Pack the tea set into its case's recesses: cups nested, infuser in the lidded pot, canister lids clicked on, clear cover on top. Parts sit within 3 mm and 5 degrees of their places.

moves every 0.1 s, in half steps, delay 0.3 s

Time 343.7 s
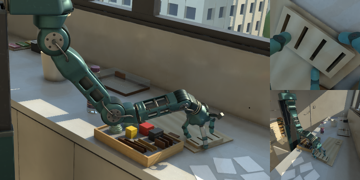C520 R582689633528594520424534445090t500444653i545526653m455526652e489650598

hold
hold
Ri484491497m511494499
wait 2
R508502501
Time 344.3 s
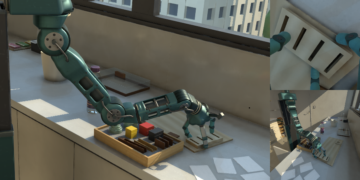C520 R582689634528594520424534445088t500444653i543525654m456525653e489650598

R518502500
R533502502499500498500
R547502503
R555502504
R554502503i490494498
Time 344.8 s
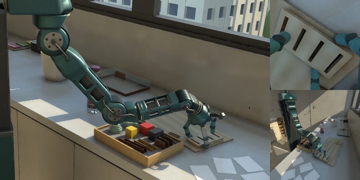C520 R585689634527594520424534445088t500444653i542524653m455526653e492647599

R544502500i490494498m513492499
R532502498i489494498
Rm514491499
R510502497m515491499
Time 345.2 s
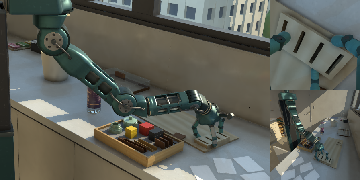C520 R594689635527594521424534445084t500444653i536521653m454526653e500638600

Ri490495498m515490499
hold
R503502497499502498500t500496500i510506500m498501500
Ri516509500m496502500
